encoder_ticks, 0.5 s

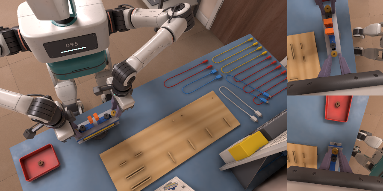R joints 126 26 -116 93 -52 75 -45, 456 -75 108, -2 16 -99, -98 -19 -1, 26. L joints 128 33 -113 106 -57 74 -16, 421 99 109, 3 -15 -99, -98 -19 0, 26. Torso joints 209. Base. Camera 758 33 923, -40 22 -89, 34 94 8
3486,2338,731,3105,1461,2898,1538,26,3510,2428,761,3252,1394,2890,1871,26,209,0,0,2048

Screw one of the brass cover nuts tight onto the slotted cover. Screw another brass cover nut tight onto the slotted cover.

3418,2321,793,3021,1444,3003,1159,29,3582,2378,694,3281,1399,2824,2256,30,209,0,0,2048
